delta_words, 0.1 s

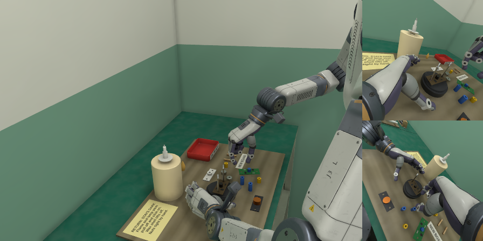R 165 575 877, -1 99 -10, -99 -2 -15, 17, tips 15 24 124, 15 69 125, 6 43 74, -10 40 66, -21 39 59. L 63 648 797, 37 50 78, 83 20 -52, 96, tips 15 24 116, 21 -118 116, 5 -119 118, -12 -119 114, -28 -115 94. Base. Camera 696, -3 43 90, 100 6 0

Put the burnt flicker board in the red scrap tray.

R left 49 up 7 near 21 tipaway 3 ccw 9 tipleft 1 close 1t500500500i500500500m500500500r500500500l500500500 L right 0t500500500i500500500m500500500r500500499l500500500 B500500500
